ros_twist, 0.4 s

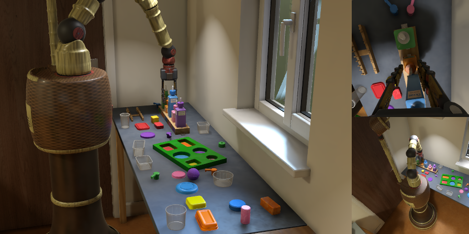R 585 233 883, 0 0 -100, 97 -22 0, 44. Camera -247 -2188 1633, 32 89 -32, 94 -34 0

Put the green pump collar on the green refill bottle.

twist: {linear: {x: -0.001, y: -0.011, z: 0.147}, angular: {x: 0.00, y: 0.00, z: -0.02}}
gripper: {position: 0.047}
